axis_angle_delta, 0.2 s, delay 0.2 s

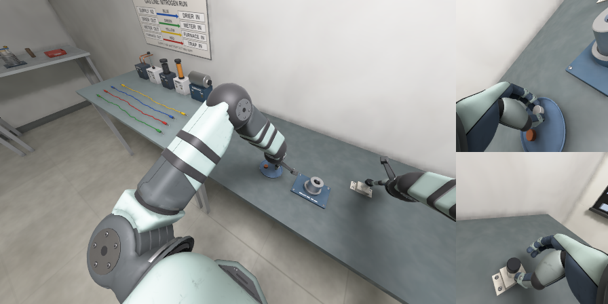R 696 -256 96, 43 29 -85, 54 -84 -1, 42, tips 13 12 104, 20 66 105, 6 66 105, -8 34 55. L 598 103 36, 2 -3 -100, -100 -6 -2, 12, tips 12 -26 104, 20 -51 105, 6 -51 105, -9 -35 49. Camera 121 45 610, 54 39 -75, 58 -81 0

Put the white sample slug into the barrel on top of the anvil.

right position: -0.1 0.0 0.1; gripper: 4.2; thumb: 0.0 0.0 0.0; index: 0.0 0.0 0.0; middle: 0.0 0.0 0.0; ring: 0.0 0.0 0.0
left position: -0.4 -4.4 6.8; rotation: 0.01 -0.02 -1.00 12.0; gripper: 0.0; thumb: 0.1 -1.4 -0.4; index: -0.1 0.7 -0.2; middle: 0.0 0.5 -0.2; ring: 0.0 -0.1 -0.2
